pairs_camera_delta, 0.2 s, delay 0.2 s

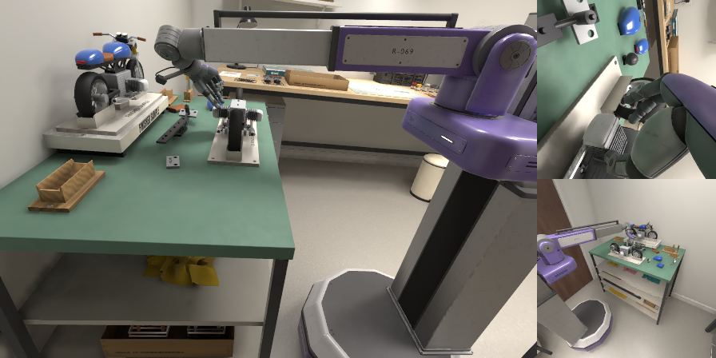R -163 -245 900, 54 73 41, -5 -46 89, 55, tips 15 18 122, 25 99 120, 7 77 123, -9 31 78, -18 32 70. Base. Camera 1201, 11 -87 -48

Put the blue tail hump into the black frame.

position x=-14 y=-42 z=+12 rotation rx=-1.8 ry=-7.3 rz=-0.7 grip=+6 thumb thumb_x=+0 thumb_y=-8 thumb_z=+0 index index_x=-2 index_y=-13 index_z=+3 middle middle_x=+0 middle_y=+7 middle_z=+0 ring ring_x=+0 ring_y=+0 ring_z=+0 little little_x=+0 little_y=+0 little_z=+0
